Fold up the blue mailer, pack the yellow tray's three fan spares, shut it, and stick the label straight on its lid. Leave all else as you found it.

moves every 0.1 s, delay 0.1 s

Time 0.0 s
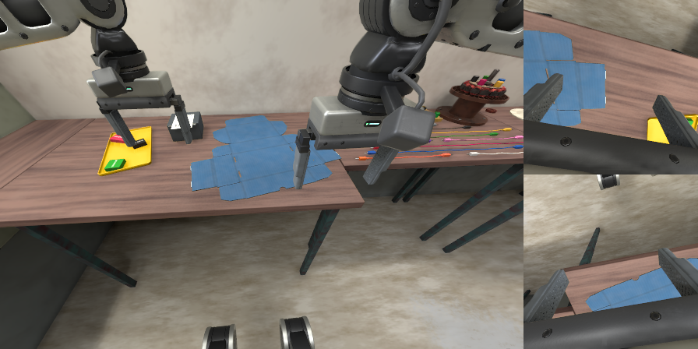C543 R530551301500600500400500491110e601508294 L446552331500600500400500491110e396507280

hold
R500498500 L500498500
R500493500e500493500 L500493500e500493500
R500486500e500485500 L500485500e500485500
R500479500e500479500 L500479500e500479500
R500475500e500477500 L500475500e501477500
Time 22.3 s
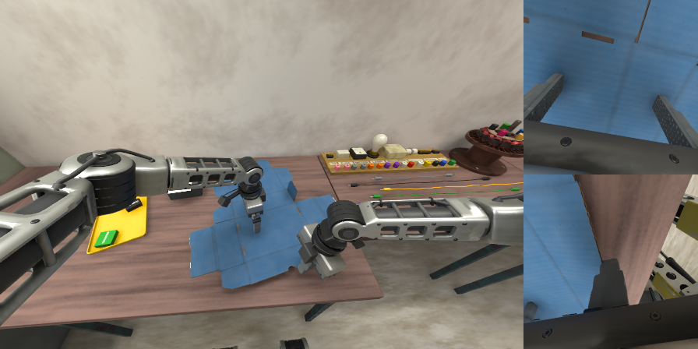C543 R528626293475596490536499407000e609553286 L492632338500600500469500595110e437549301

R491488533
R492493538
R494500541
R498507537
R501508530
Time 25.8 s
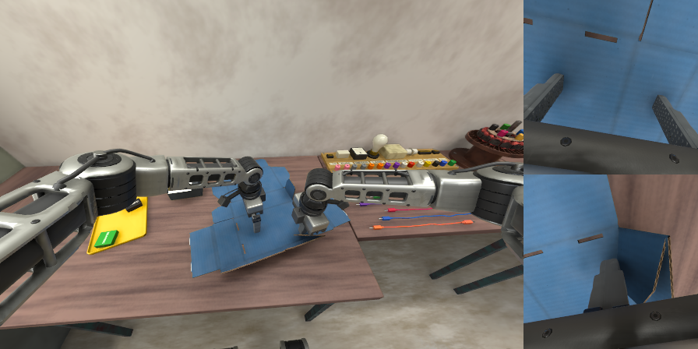C543 R533628320499600500531501405000e598552296 L492632338500600500469500595109e437549300

R501507490499500500500
R500507494
hold
hold
hold
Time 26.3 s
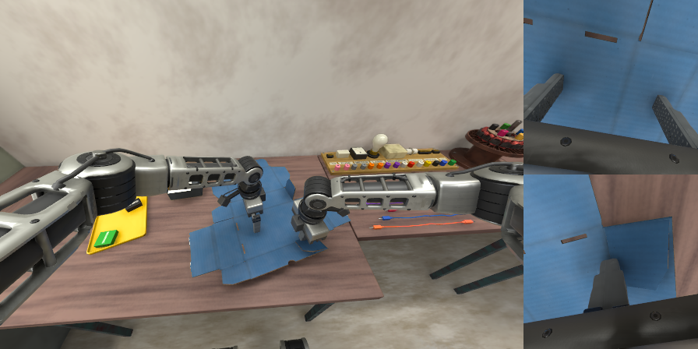C543 R533629316501600501531501405000e598552296 L492632338500600500469500595109e437549300

R498505500
R495503508
R491501516
R489500522
R489496523
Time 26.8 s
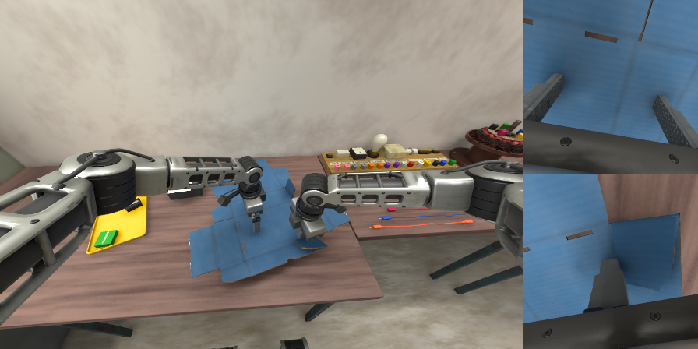C543 R530629320500600500531500405000e594552299 L492632338500600500469500595109e437549300

R487493522
R484492518
R488494511
hold
hold
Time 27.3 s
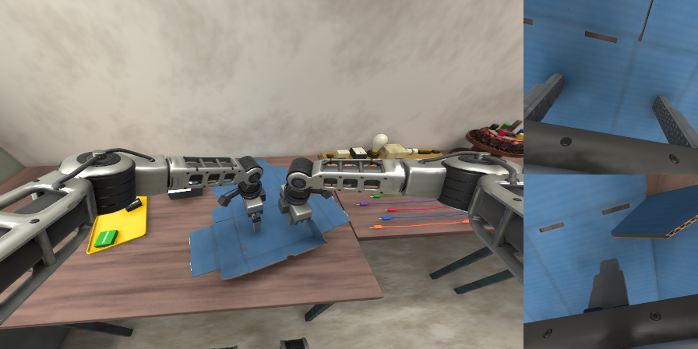C543 R524625328500600500531500405000e588551303 L492632338500600500469500595109e437549300

R501502502
hold
hold
hold
R500502502500500500540
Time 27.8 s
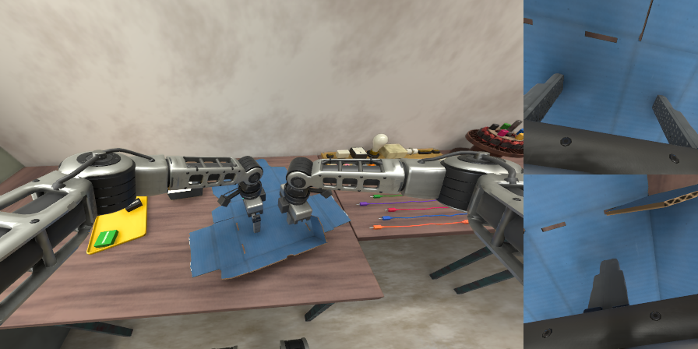C543 R524625328500600500531500405000e588551302 L492632338500600500469500595109e437549300

R498503504500499500540
R497505507499498500540
R496506508499498500540
R496506508500498500540 L501520495
R498506506500499500521 L500515495
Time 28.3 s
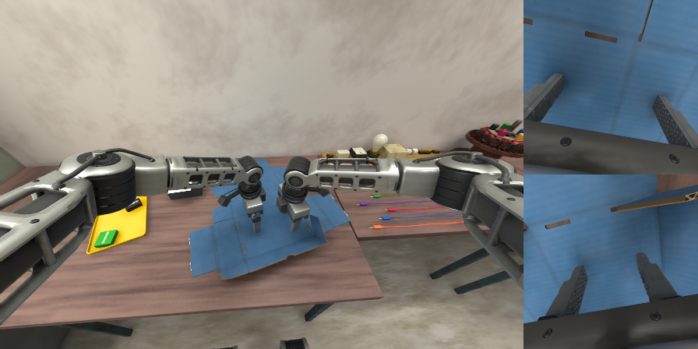C543 R523627330500600500533500406075e587552303 L492632338500600500469500595109e437549300

R500507503 L500508497
R500510501 L500502498
R500513500 L498496499500500500460
R500514500 L488491501500500500460e488490500
R500513500 L475488503500500500460e478487499
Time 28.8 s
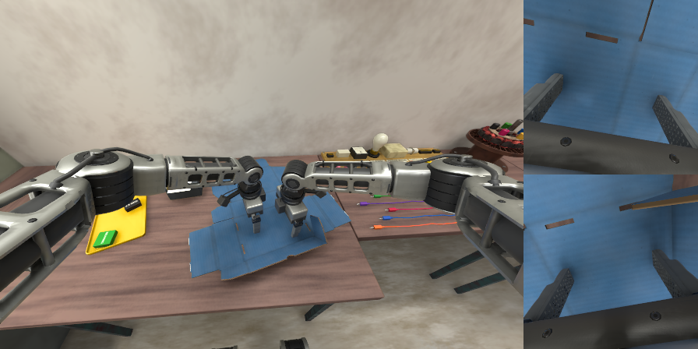C543 R522631331500600500534500406096e585554303 L492631336500600500469500595102e436548300

R500516500 L460491503500500500460e467488496
R500520500 L450495502499501500460
R500521500 L447499500499501500486
L447504497
L447508494500501500500
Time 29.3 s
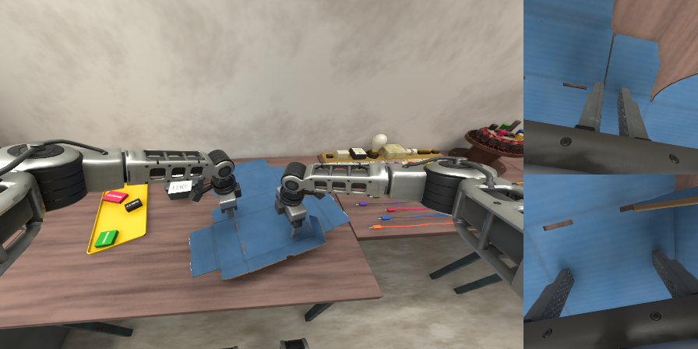C543 R522632332500600500534500406096e584555304 L470627338500600500470500595019e418543297

L451511493500502500500e466497482
L471515495
L492516501
L506512504
L512505506
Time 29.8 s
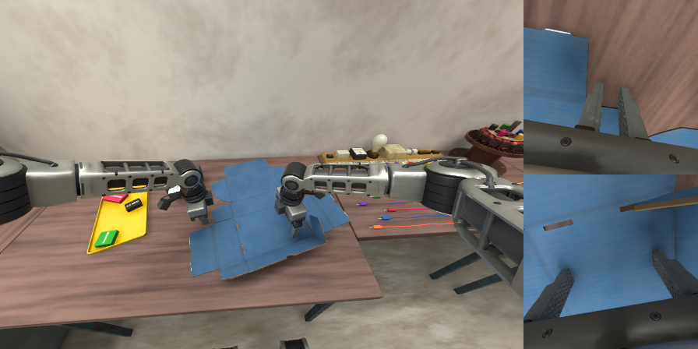C543 R522632332500600500534500406096e584555304 L452632334500600501472499596019e406544291

L514503506
L512503506
L508502505
L506500504501500499500
L506499504507500502500
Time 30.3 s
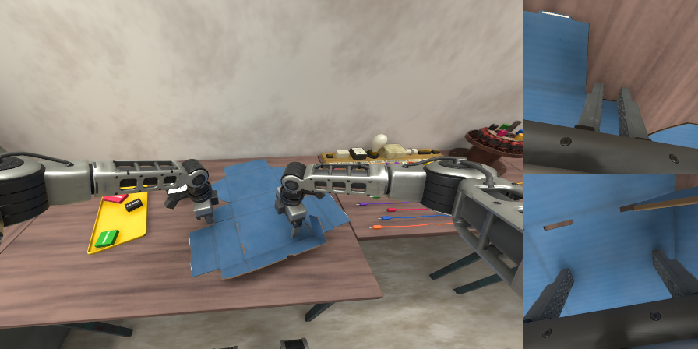C543 R522632332501600500534500406096e584555304 L455633336499600500472500596019e409545293

R500521499 L506498503514500504500
L506497503518501505500
L507496502517500504500
L507495502511495500500e499497500
L508494503505490496500e499496500
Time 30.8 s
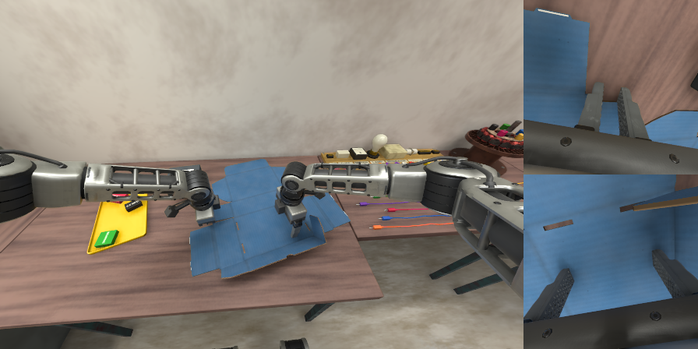C543 R522632332500600500533500406096e584555303 L455631336489596525471473592019e407542292

L509489504501492496500
L511484505
L516483506499501498500
L521485508497502497500
L528488511494504496500
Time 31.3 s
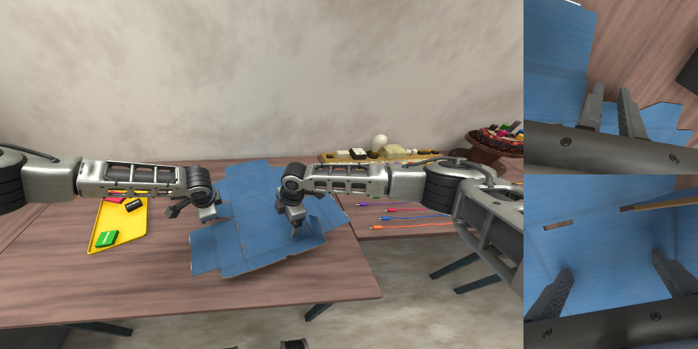C543 R522632332501600500533500406096e584555304 L458624337489596525463473589018e408539293

L535493512491505495500
L540500513490504495500
L540510512489502495500
L531510513489500495500
L526512511490500495500
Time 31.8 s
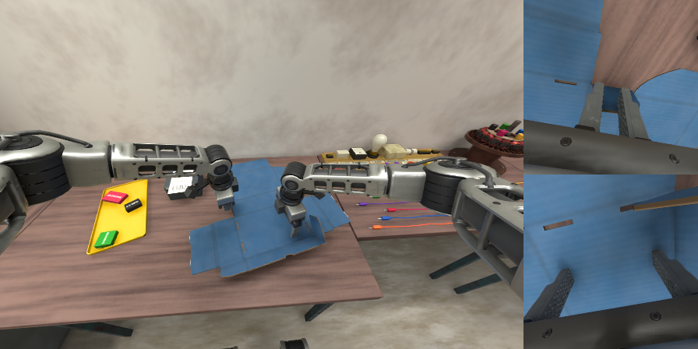C543 R522632332500600500532500405096e584555303 L472620341495599510466489594019e419540298

L521518510494500497500
L517521508497500499500
L510521505
L506517504
L502511503
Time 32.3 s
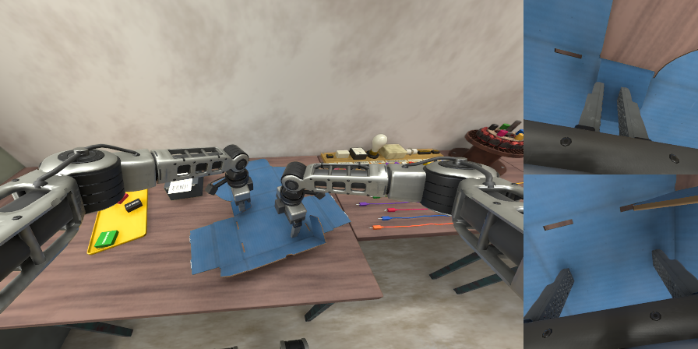C543 R522632332501600500532500405096e584555303 L482629345500600500466500594019e433548300

hold
hold
hold
hold
L499501502e499495501
L495490501
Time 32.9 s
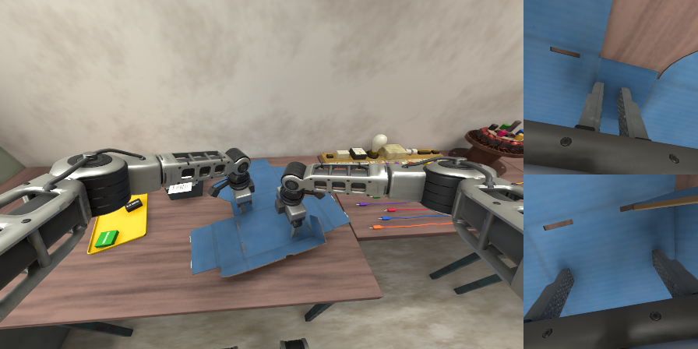C543 R522632332501600500532500405096e584555304 L483631346500600500466500594019e434550300

L491477499500500500482
L490466498
L493462495500500500500
L498469480502500501500
L501481464504500502500e476479495
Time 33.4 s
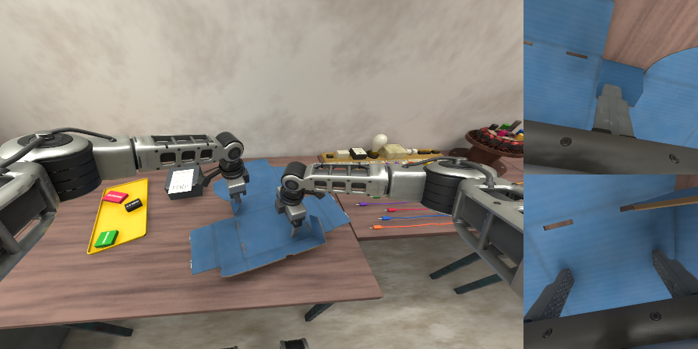C543 R522632332501600500532500405096e584555303 L479615343500600501466499594000e426541300

L502491454505500502500
L503496452505500502500
L504499451505500502500
L504499454504500502500
L502500472502500501500
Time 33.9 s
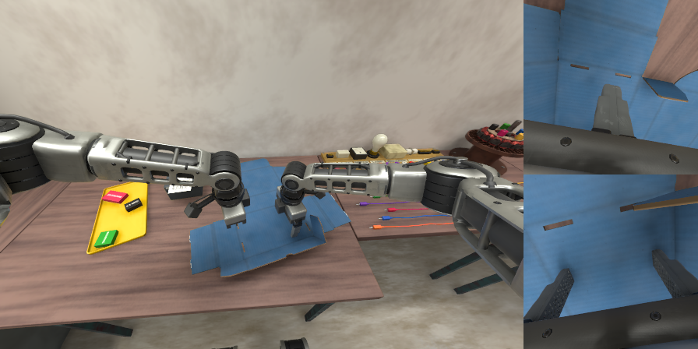C543 R522632332501600500532500405096e584555303 L481610315496599513466486593000e416533297

L500501491
hold
hold
hold
hold
L501502503
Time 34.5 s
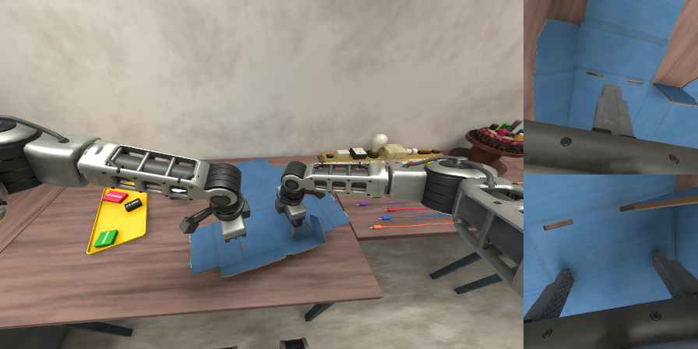C543 R522632332501600500532500405096e584555303 L481610312496599513466486593000e415533297

L501503504
hold
hold
L500504480502500503500e507497503
Re496507499 L500506457503500506500e512500505
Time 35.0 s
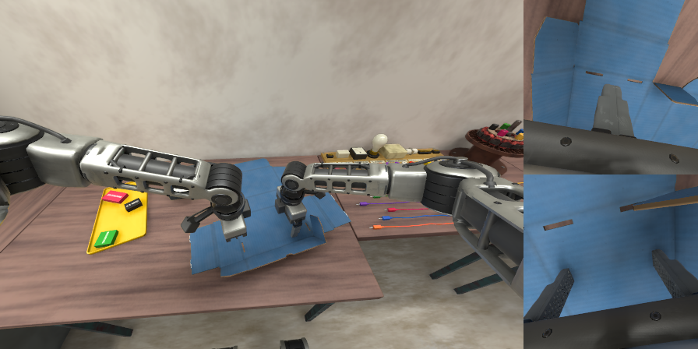C543 R522631332501600500532500405096e584555303 L482610309494599514466484593000e417533298

L500507447504500506500e516506506
L499508449504500506500
L499514455505500506500
L499521465506500506500
L499532482507500505500
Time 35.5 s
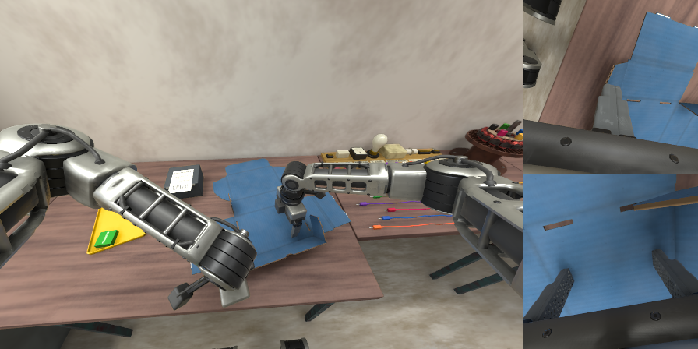C543 R522632332501600500532500405096e584554304 L481615285484596523469473591000e426538301

L499538498508500503500
L496530511506500500500
L493517519504501498500
L491508525502502496500e483489499
L492504527501502495500e480485499
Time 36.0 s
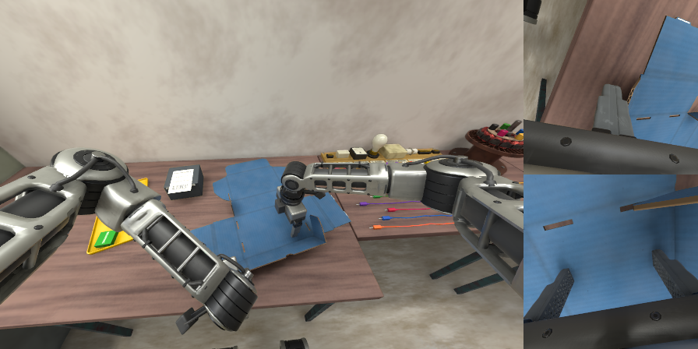C543 R522632332500600500532500405096e584554304 L480629286483593534470462588000e432548300

L492503528501502496500e480487498
L494501525500501498500
L496498525499500499500
L500496524497500499500
L510490520494500498500
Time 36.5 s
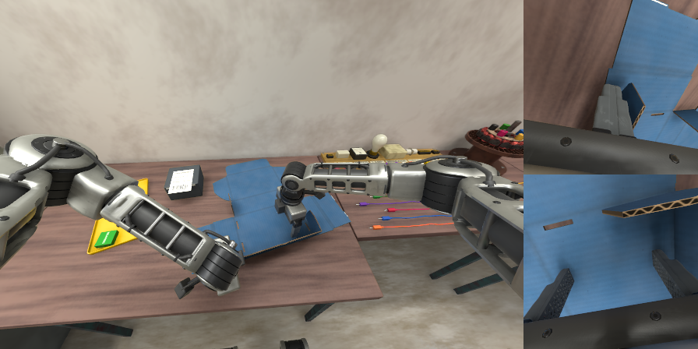C543 R522632332501600500532500405096e584555304 L476629300488593534470464588000e423541299

L519485517491500497500
L524486520488500496500
L524492522486500496500
L525500518484500494500
L527507511484500494500
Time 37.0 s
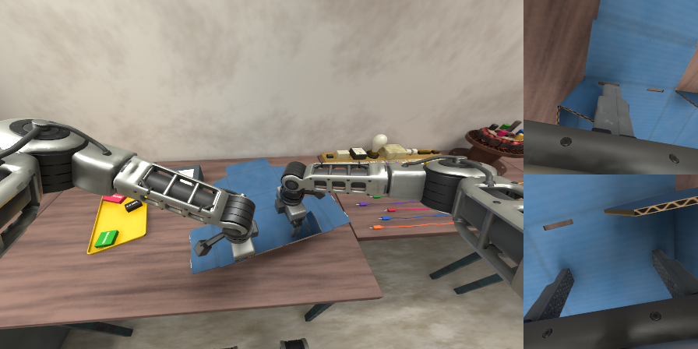C543 R522632332501600500532500405096e584555304 L487623309494599516468483593000e425536301

L524512503488500496500
L521515496493500497500
L515516493
L510515492499500500500
L505510495e508503501
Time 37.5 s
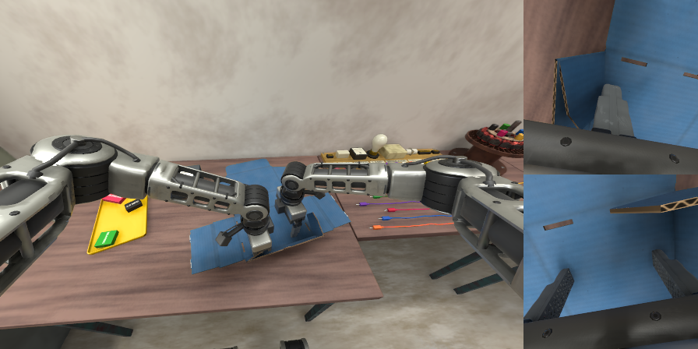C543 R522632332501600500532500405096e584555304 L498629308500600501468499595000e433544301

hold
hold
hold
hold
L500504502
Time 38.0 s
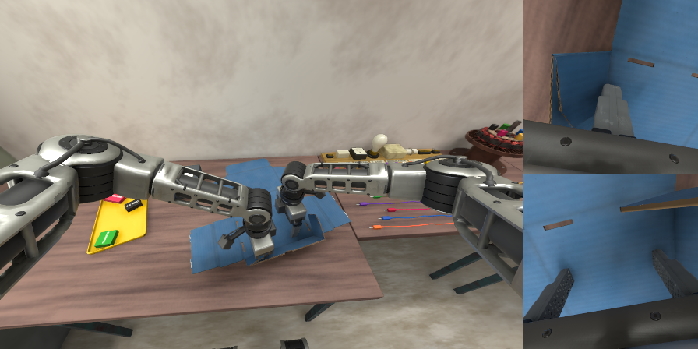C543 R522632333501600500532500405096e584554304 L498629307500600501468499595000e434543302

L499499511
L497492520
L496486522
L496482521499500500540
L494474524499500500540
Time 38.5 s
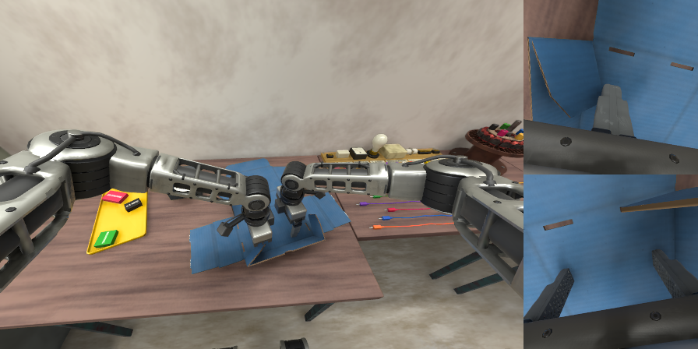C543 R522632332501600500532500405096e584554304 L497624315500600500468500595000e432540302

L490467528499500499540
L483471532498500498540
L475481536497500497540e481490496
L470490537496500496540e483496496
L467495537495500495530e485502496
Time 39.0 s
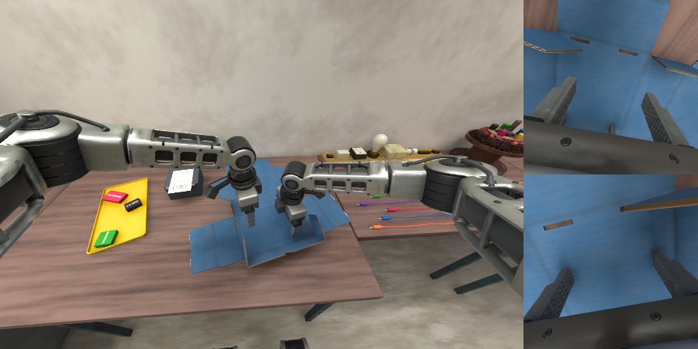C543 R522632332500600500532500405096e584554304 L488611330503600497468504595095e426534301

L466498537494500495500
L468499535495500495500
L480500522497500497500
hold
L500502502500500500500
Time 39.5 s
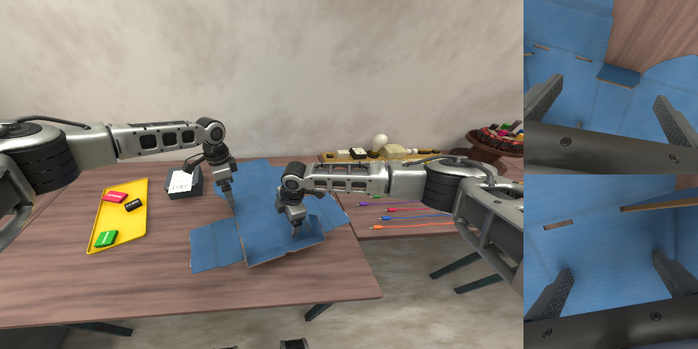C543 R522632332501600500532500405096e584554304 L474609344511599489468514594110e421536299

hold
L500504502
L501513502498500500500
L501524502497500499500
L501530501496500499500
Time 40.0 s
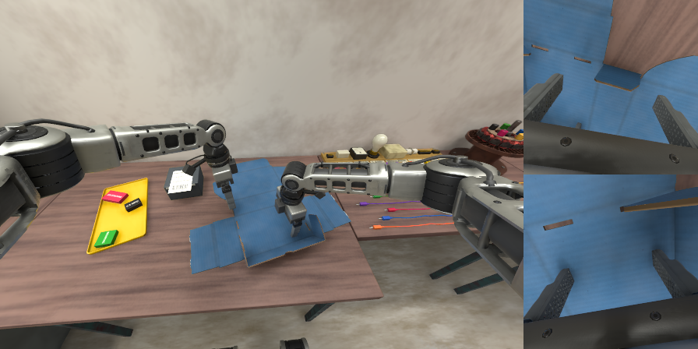C543 R522632332500600500532500405096e584554304 L474612344511599488468515594110e421537299

L501528500496500499500
L504516493
L505502487e492495498
L505492485
L504487487
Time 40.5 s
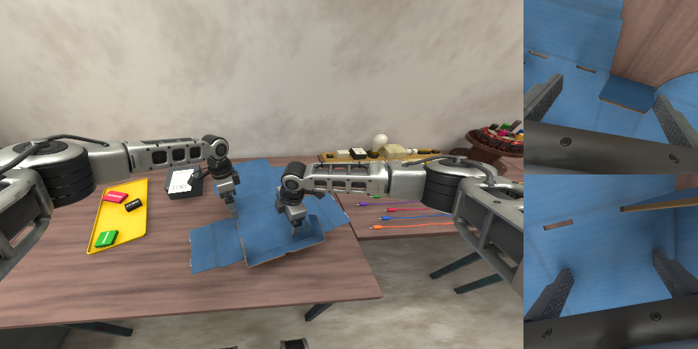C543 R522632332500600500532500405096e584555304 L475620340512598485469519593110e423543299

L506488485
L507489483
L508492481
L508494479
L508497478
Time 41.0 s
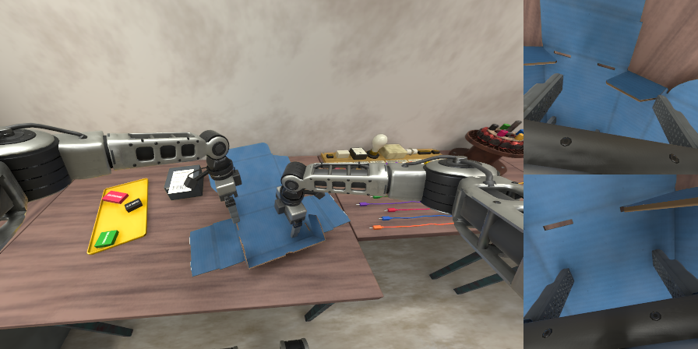C543 R522632332500600500533500406096e584554304 L478612333512598487468517593110e418538298

L508500477
L508504477e497498499
L508507477
L507510477
L507513478496500499496
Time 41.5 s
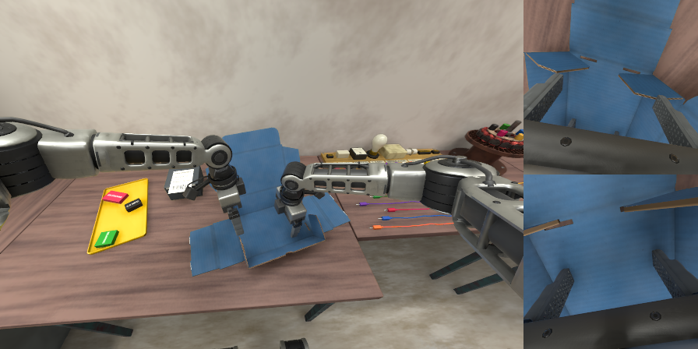C543 R522632332500600500534500406096e584554304 L482610321512598487468516594110e415535297

L505515482497500500500
L503515488498500500479
L499515498498500500500
L498512504499500500481
L497514507500500501500
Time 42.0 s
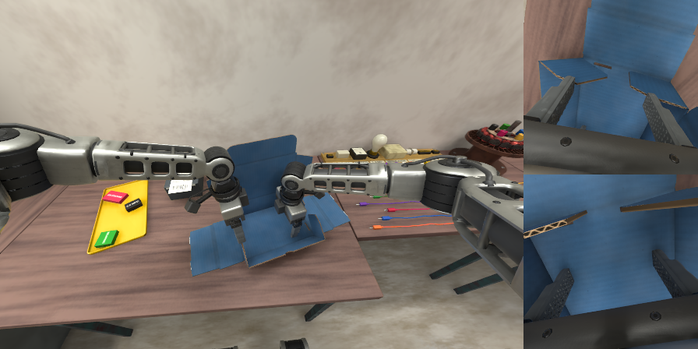C543 R522632332500600500534500406096e584554304 L484613317512598487468516593070e414536297

L498514507501500501482
L497516507504500502500
L497513507506500502490
L497515506506500503500
L498514504505500502500
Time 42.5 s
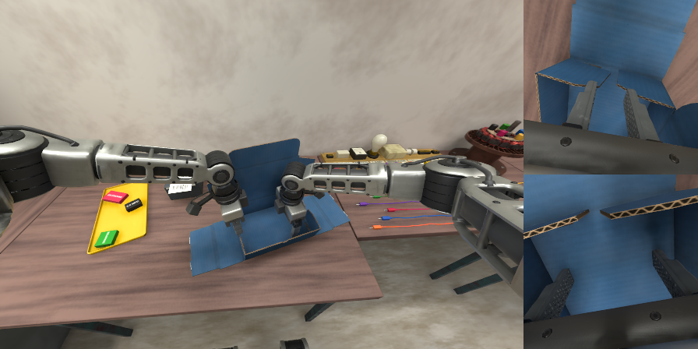C543 R522632333500600500534500406096e584555304 L483616319509599496468507594034e415537297

L498516503503500502500
L498518502501500502500
hold
L498517501499501501500
hold
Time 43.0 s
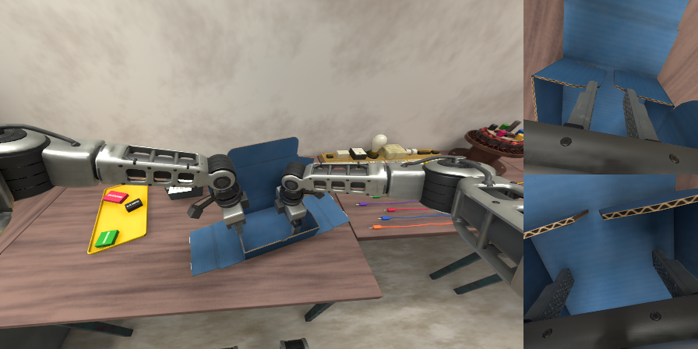C543 R522632333500600500534500406096e583555304 L483616320508600501467502595033e415536297

hold
L497518502505500503490e505501502
L496519503511500505500
L497518503508500504500
hold
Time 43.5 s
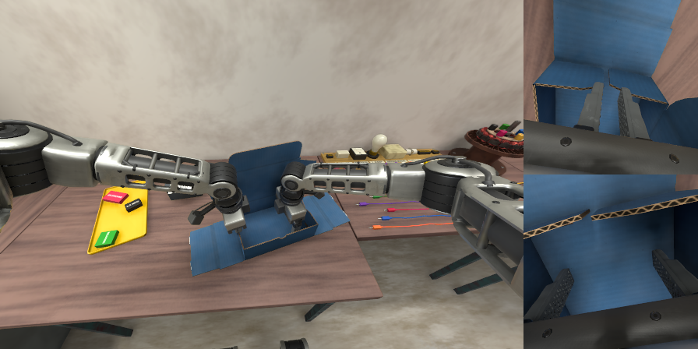C543 R522632333500600500534500406096e583555304 L483618321504599513468489594020e417535298

hold
R500512499
R501502501500501500460
R502492501501504501460
R502481501501509501465
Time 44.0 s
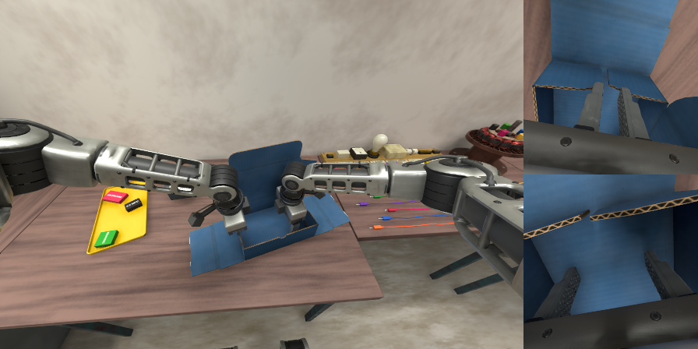C543 R522632332501600500532500405063e584554303 L483618320503599513468489594020e417534297

R503474500502514502500
R505473499503517502500
R506474499503518502500
R506476499503519502500
R507481501503519503500
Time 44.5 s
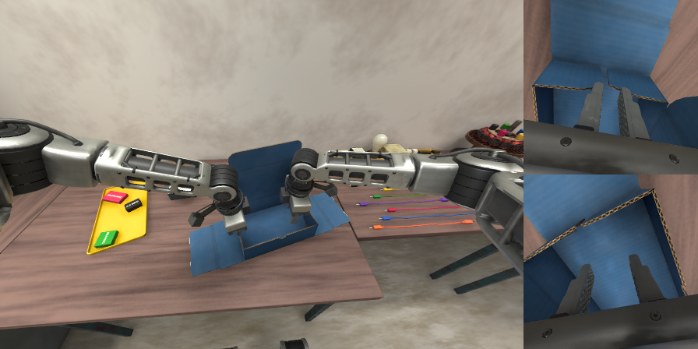C543 R525618331498600506505506400044e591550302 L483618320503599513468489594020e417534297

R508487502503518504500
R509492503503518504500
R510496503504518504500
R510498504504518505500
R511500505504518506500e515498489
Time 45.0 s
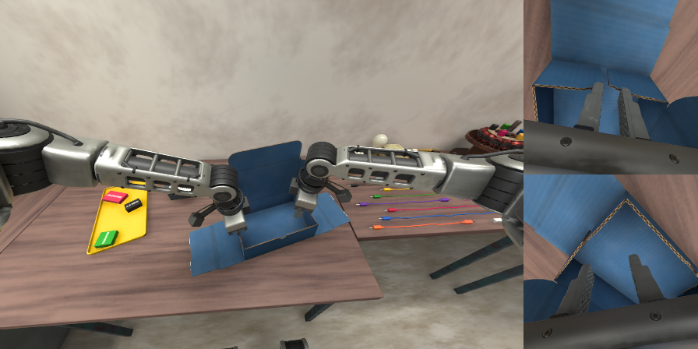C543 R530611332493599515467512406044e600548296 L483618320503599513468489594020e417534297

R511502506504518506500
R512502506505517505500
R511503505505517505500
R510504506504517506500
R508507507504517507500
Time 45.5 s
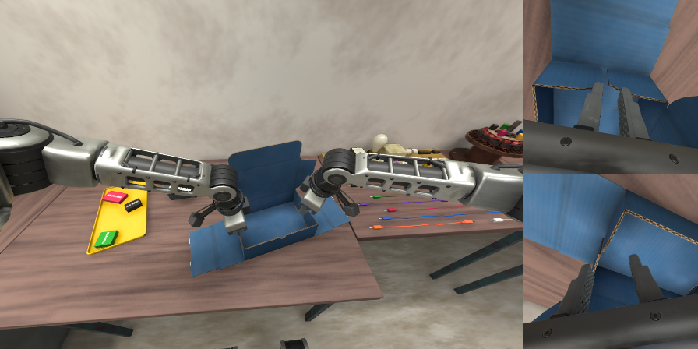C543 R536612334489596527437514424044e607548290 L483618320503599513468489594020e417534297

R507510507505517507500
R502516508504517508500
R499522509504517509500
R497525510504516509500
R497525510505516509500
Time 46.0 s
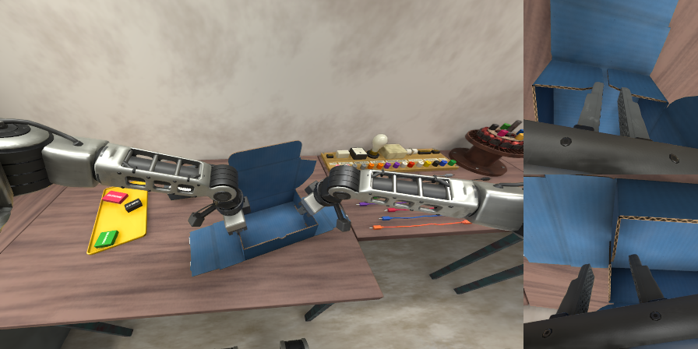C543 R537619337486592537416509446044e608553286 L483618320503599513468489594020e417534297

R497525510505516510500
R497524509504515509460
R497517506502509505460
R497509503501503502471 L497512501
R499504502 L498504501
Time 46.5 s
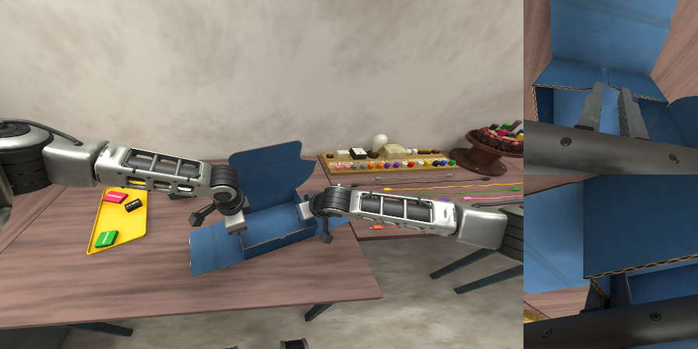C543 R536629341483587547406500467002e606562284 L483618320503599513468489594020e417534298

L498496500498499500481
L496493498498493500500
L493492496497486500500
L491493494497482500500
L490495493497481500500
